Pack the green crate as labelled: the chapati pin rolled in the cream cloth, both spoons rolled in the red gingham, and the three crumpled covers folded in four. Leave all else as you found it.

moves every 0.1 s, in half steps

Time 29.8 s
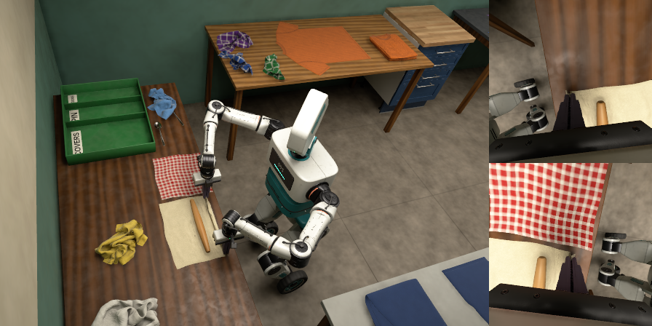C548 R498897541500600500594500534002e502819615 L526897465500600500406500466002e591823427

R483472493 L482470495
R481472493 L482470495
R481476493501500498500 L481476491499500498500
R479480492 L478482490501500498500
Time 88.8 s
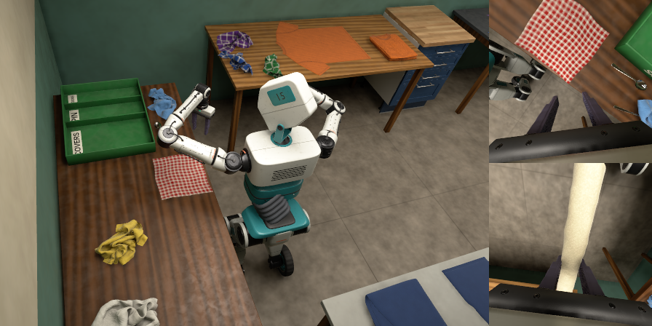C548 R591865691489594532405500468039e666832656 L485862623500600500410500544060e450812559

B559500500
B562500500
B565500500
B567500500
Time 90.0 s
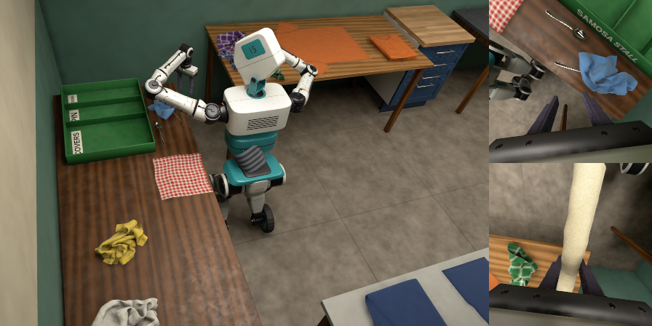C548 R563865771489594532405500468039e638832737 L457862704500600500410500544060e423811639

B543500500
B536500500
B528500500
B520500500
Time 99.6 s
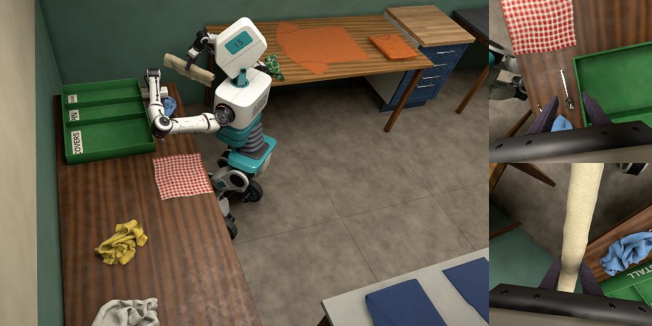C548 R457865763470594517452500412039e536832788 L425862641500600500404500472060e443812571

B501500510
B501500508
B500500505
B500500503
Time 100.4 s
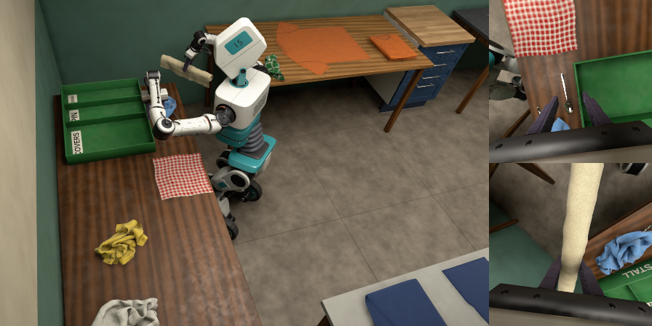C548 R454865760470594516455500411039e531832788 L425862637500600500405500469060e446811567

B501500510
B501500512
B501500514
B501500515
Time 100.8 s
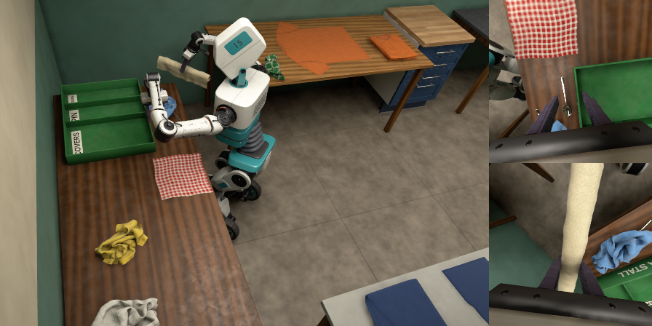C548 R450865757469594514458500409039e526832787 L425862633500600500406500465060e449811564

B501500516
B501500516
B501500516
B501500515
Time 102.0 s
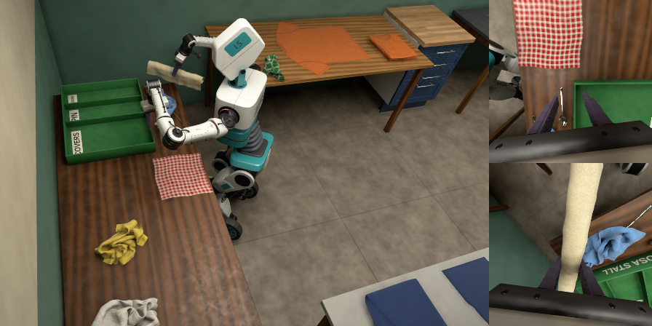C548 R438865746468594511468500405039e511832785 L428862620500600500411500455060e459812554

B500500503
B500500505
B501500508
B501500511
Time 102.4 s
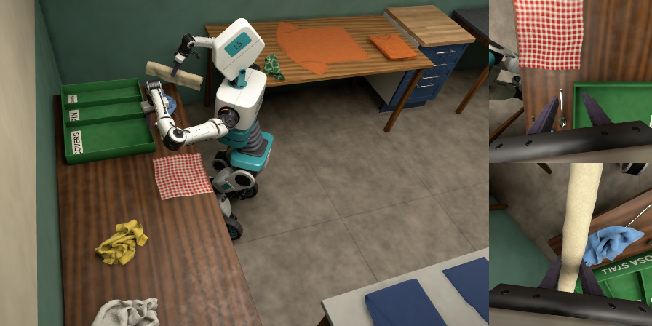C548 R437865744467594511470500405039e509832784 L428862619500600500411500454060e460811553

B501500513
B501500514
B501500515
B501500516
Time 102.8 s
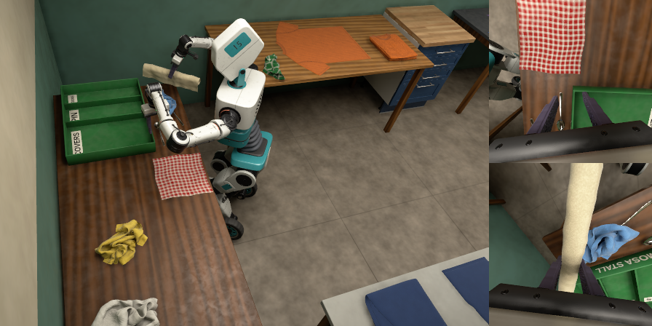C548 R433865740467594509474500403039e503832782 L430862614500600500413500450060e464811549

B501500516
B501500516
B501500515
B501500514
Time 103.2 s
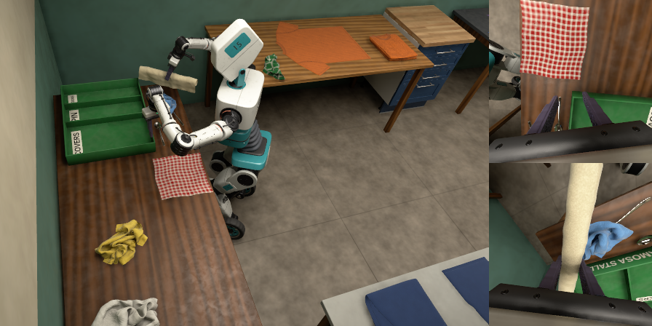C548 R428865734467594508479500402039e496832780 L432862608500600500416500446060e469812546

B501500513
B501500512
B501500510
B500500507
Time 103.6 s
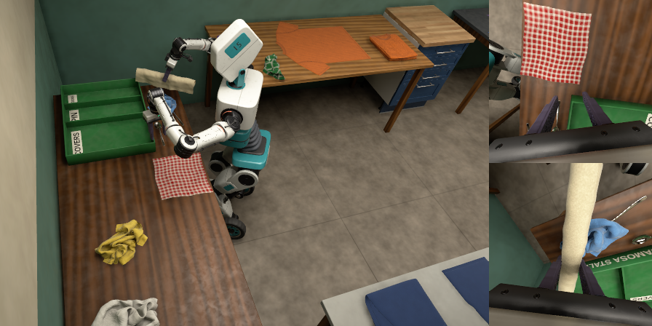C548 R425865730466594506482500402039e492832779 L433862604500600500418500443060e473812543

B500500504
hold
B500500501
B500500503
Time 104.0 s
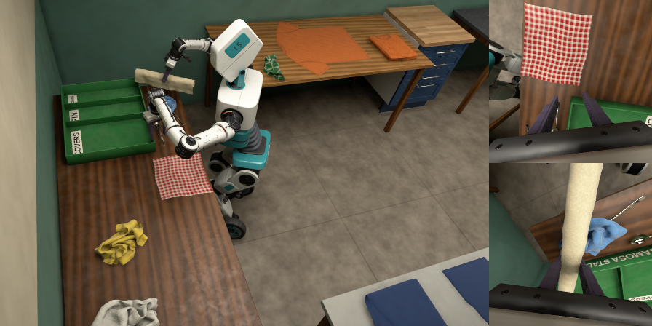C548 R425865729466594506483500401039e491832778 L433862603500600500419500442060e474812543

B501500506
B501500509
B501500511
B501500513
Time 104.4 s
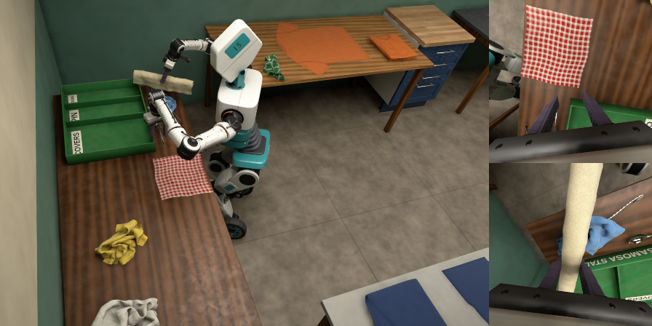C548 R423865726466594505486500401039e487832777 L435862601500600500420500440060e477811541

B501500514
B501500515
B501500516
B501500516
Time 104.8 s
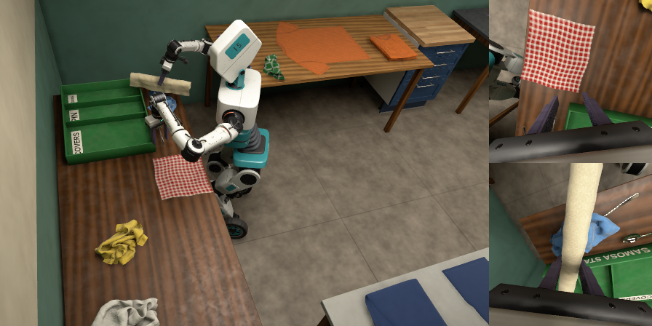C548 R419865720466594504490500400039e481832774 L437862596500600500423500436060e482811538

B501500516
B501500516
B501500514
B501500513
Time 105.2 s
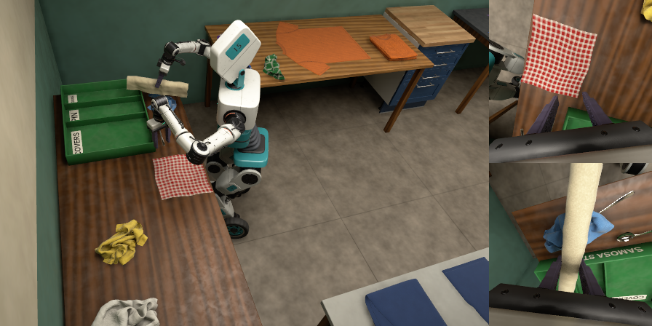C548 R416865714466594502495500400039e475832771 L440862591500600500426500433060e487812535

B501500511
B500500509
B500500506
B500500504
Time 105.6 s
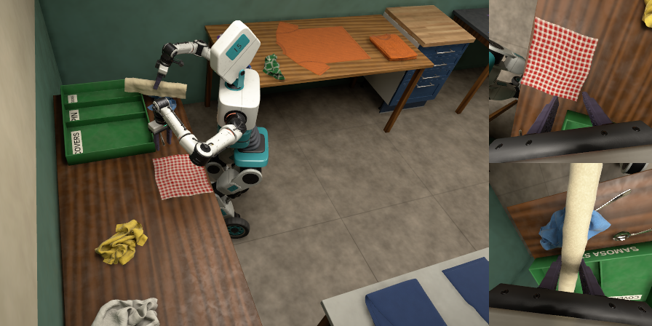C548 R414865711466594501498500400039e472832769 L441862588500600500428500431060e491812534

hold
B500500502
B501500504
B501500508
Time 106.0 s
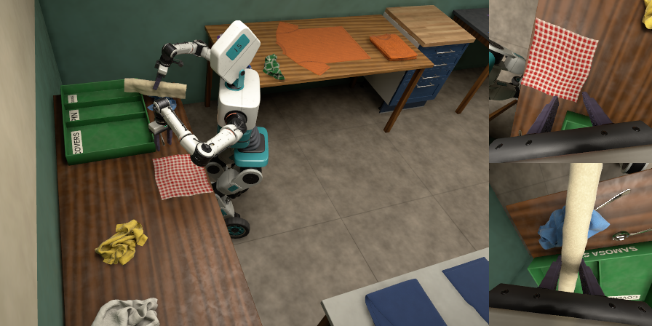C548 R413865709466594501499500400039e471832768 L442862587500600500429500430060e492811533

B501500511
B501500514
B501500517
B501500520
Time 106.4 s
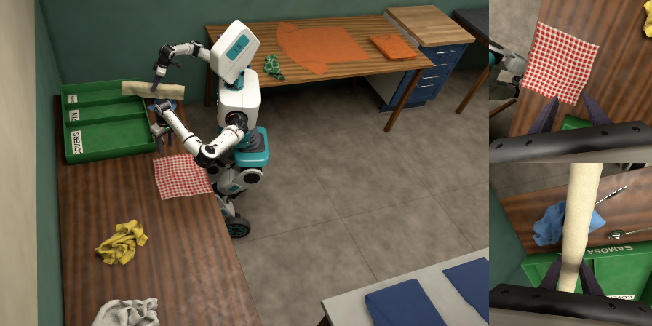C548 R411865704466594499503500400039e466832765 L445862583500600500432500427060e497811531

B501501521
R499498498 B502501523
B502500525
B502499526
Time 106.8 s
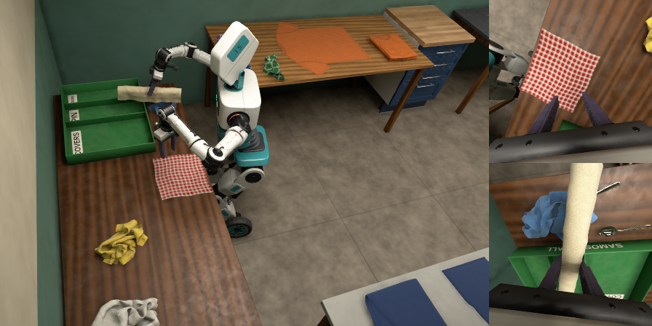C548 R407865694466594497510500401039e457832759 L450862575500600500437500422060e505812528

L502500499 B502500526
B502500526
B501500527
B501500527
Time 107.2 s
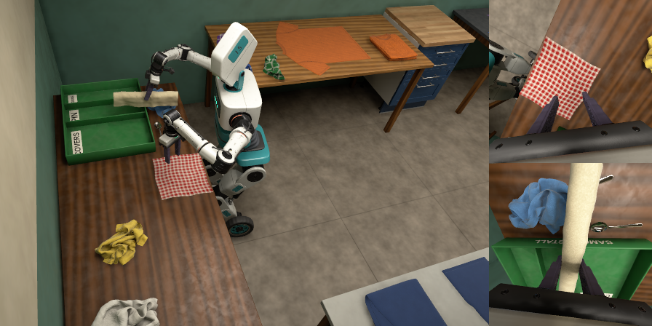C548 R404865683466594494518500402039e448832752 L456862568500600500444500417060e516812525

B502500525
B502500524
B502500523
B501500521
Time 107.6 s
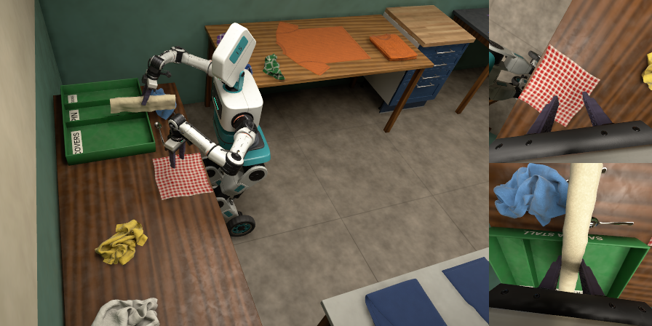C548 R402865672467594491526500403039e441832744 L462862562500600500450500413060e525812524

B501500519
R501500502 L498500501 B501500516
B501500513
B501500510
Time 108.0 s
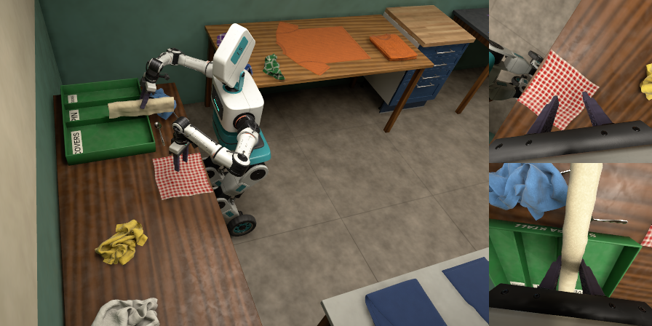C548 R401865665467594490531500405039e436832739 L467862558500600500455500411060e531812523

B501500508
B500500505
hold
hold
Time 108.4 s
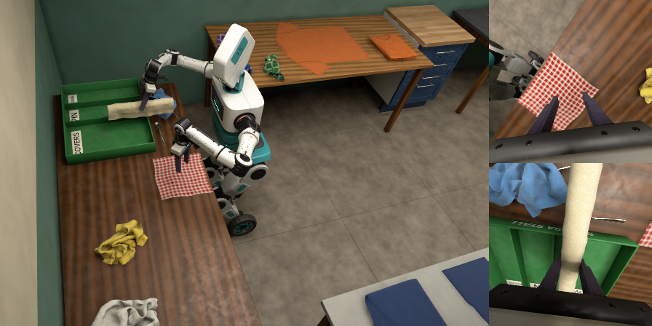C548 R400865663468594489532500405039e435832737 L468862557500600500456500410060e533812523

hold
hold
hold
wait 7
R471500513
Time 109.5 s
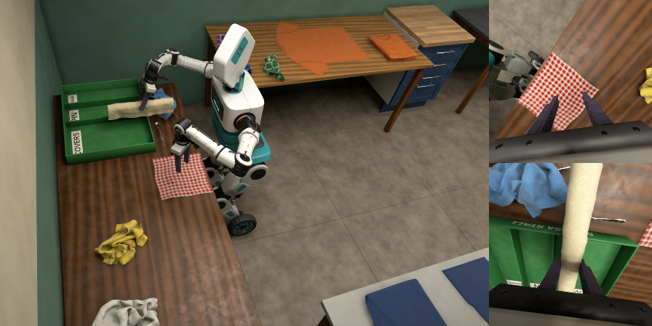C548 R400865663468594489533500405039e435832738 L468862557500600500456500410060e533812523

R440502529
R429504534
R430504532
R432502531501502502500
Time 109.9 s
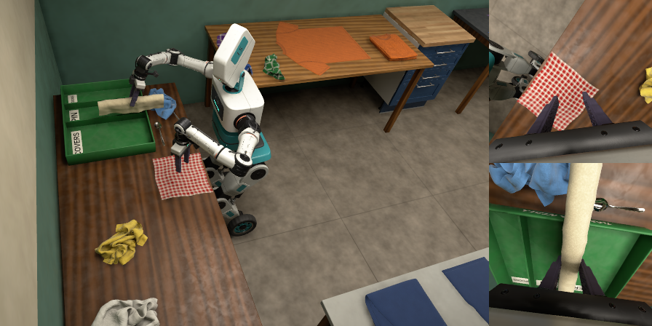C548 R384866670468594489532500405039e436832740 L468862557500600500456500410060e533812523

R430502532
R430502532
R430502532
R430502532
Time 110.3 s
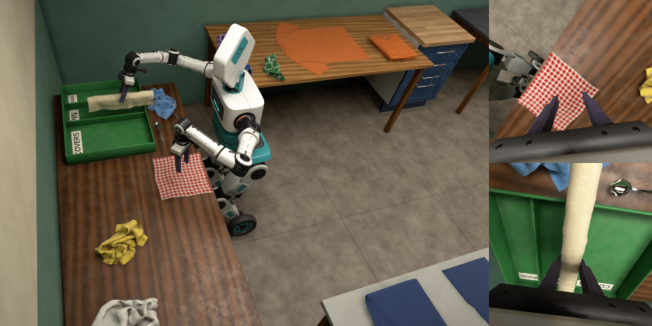C548 R369867678468594489532500405039e435832738 L468862557500600500456500410060e533812523

R432502531499502502500
R432502531
R430502532
R430502532
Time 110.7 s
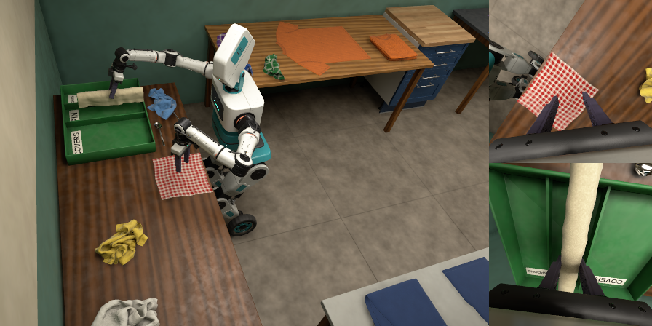C548 R353868685468594489531499405039e433831733 L468862557500600500456500410060e533812523

R432502531501502502500
R435502528
R439502527
R458500519
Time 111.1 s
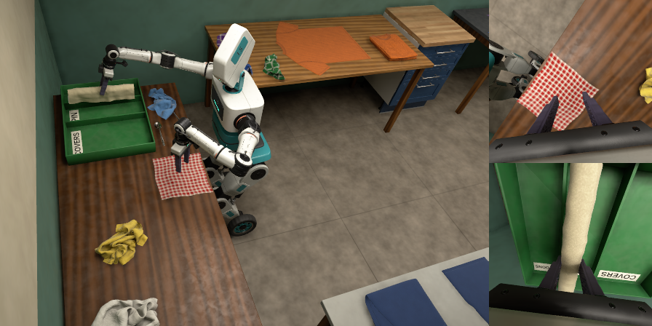C548 R340869691468594489530499405039e431826721 L468862557500600500456500410060e533812523

R484498509
hold
hold
R500500500
